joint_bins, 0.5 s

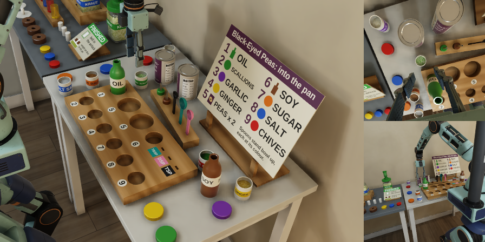R joints -40 42 -26 84 20 59 9, 550 217 142, -1 0 -100, 0 -100 0, 60. Torso joints 353. Base. Camera 21 -940 951, 41 64 -65, 86 -50 5

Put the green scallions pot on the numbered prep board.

133 152 128 107 138 127 124 111 128 128 128 128
